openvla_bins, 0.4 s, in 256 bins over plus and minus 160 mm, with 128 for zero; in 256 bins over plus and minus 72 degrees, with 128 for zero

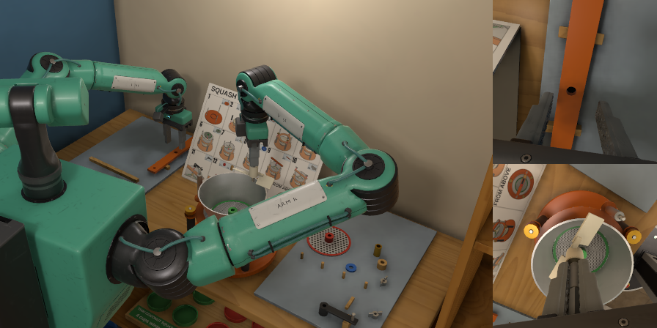R 18 -11 1437, -2 81 59, 11 59 -80, 9. L -226 -70 1869, -3 81 59, -83 -35 43, 46. Base. Camera 1108, 3 -81 -58

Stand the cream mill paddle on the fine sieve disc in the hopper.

96 152 139 128 128 128 1 128 128 128 128 128 128 108 128 128 128
